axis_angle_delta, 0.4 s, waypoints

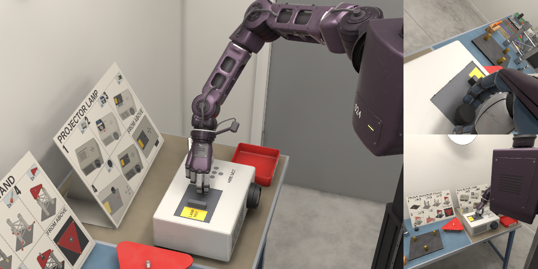R 377 -284 925, -1 0 -100, 34 94 -1, 30, tips 13 18 105, 20 61 105, 5 60 106, -8 34 56, -18 33 50. Base. Camera 641 911 1926, -17 -81 -57, -98 19 2

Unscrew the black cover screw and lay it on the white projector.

position: 0.0 0.3 0.1; rotation: 0.00 -0.01 -1.00 50.9; gripper: 2.9; thumb: 0.0 0.0 0.0; index: 0.0 -0.1 0.0; middle: 0.0 0.0 0.0; ring: 0.0 0.0 -0.1; little: 0.1 -0.1 0.0
base: 0.0 0.1 0.0
